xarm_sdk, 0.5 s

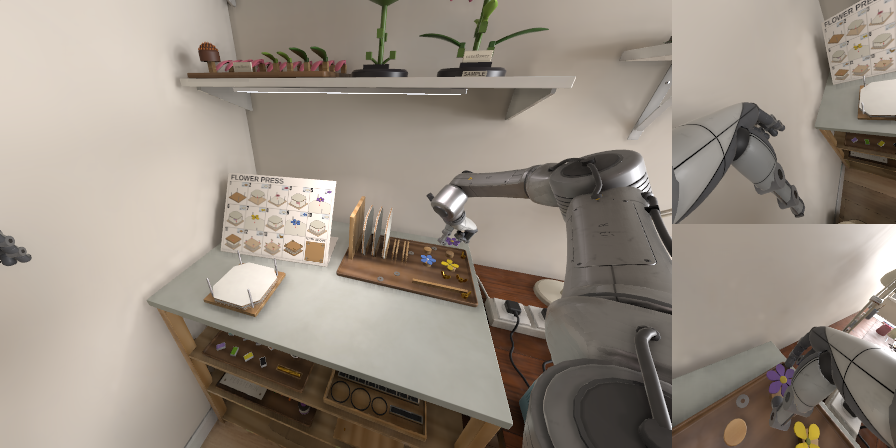R 585 -741 62, 21 -6 -98, -25 -97 0, 32, tips 14 17 126, 16 83 125, 7 48 70, -11 45 62. L 602 298 306, 0 0 -100, -100 0 0, 104, tips 9 10 133, 25 -112 135, 6 -113 135, -11 -113 131. Base. Head -27 30. Camera 136 -42 557, 77 -39 -51, -45 -89 0
right.set_servo_cartesian([584.7, -741.2, 62.4, 179.8, -12.4, -14.7])
right.set_gripper_position(263)
right.move_thumb(13.9, 17.4, 125.6)
right.move_index(16.0, 83.1, 125.1)
right.move_middle(6.5, 48.3, 69.7)
right.move_ring(-10.8, 45.5, 62.1)
left.set_servo_cartesian([602.0, 298.1, 305.8, 179.9, 0.2, -90.0])
left.set_gripper_position(850)
left.move_thumb(8.8, 9.9, 133.1)
left.move_index(24.9, -112.5, 134.8)
left.move_middle(6.5, -112.6, 135.3)
left.move_ring(-11.4, -113.3, 131.3)
base.move(0.0, 0.0, 0.0)
head.move(-26.7, 30.2)

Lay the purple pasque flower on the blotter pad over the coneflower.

right.set_servo_cartesian([580.2, -719.5, 69.0, 179.4, -13.1, -12.2])
right.set_gripper_position(136)
right.move_thumb(13.7, 22.3, 124.7)
right.move_index(16.5, 78.7, 124.6)
right.move_middle(6.5, 47.8, 70.4)
right.move_ring(-10.7, 45.6, 62.1)
left.set_servo_cartesian([602.3, 297.9, 305.7, 179.9, 0.1, -90.0])
